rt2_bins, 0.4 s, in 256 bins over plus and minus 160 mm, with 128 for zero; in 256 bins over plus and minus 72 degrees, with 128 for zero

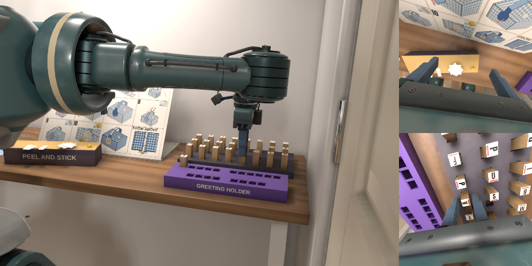R 401 -477 59, 1 0 -100, 100 -1 1, 28. L 356 -27 148, -1 0 -100, 0 -100 0, 110. Base. Camera -530 -570 353, 94 22 -26, 23 -97 3

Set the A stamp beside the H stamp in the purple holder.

0 128 128 124 128 128 128 255 128 128 128 128 128 128 0 128 128 128
